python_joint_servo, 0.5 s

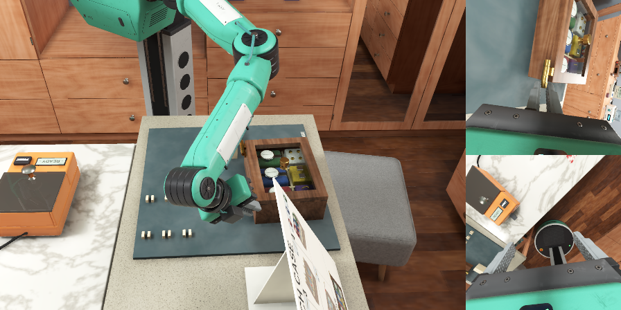R joints 114 8 -91 78 -67 97 -109, 575 60 347, 0 0 -100, 0 -100 0, 110. L joints 80 66 -93 57 -111 116 34, 475 739 82, -65 26 -71, -47 60 65, 11. Torso joints 663. Base. Camera 1043 1043 796, -64 -40 -66, -54 84 1
right.servo_j([1.991, 0.136, -1.590, 1.359, -1.172, 1.692, -1.898])
right.gripper.move(0.110)
left.servo_j([1.398, 1.145, -1.615, 0.994, -1.931, 2.023, 0.591])
left.gripper.move(0.011)
torso.move(0.663)
base.move(0.000, 0.000, 0.000)

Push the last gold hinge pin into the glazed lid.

left.servo_j([1.397, 1.145, -1.616, 0.997, -1.935, 2.022, 0.597])
left.gripper.move(0.022)
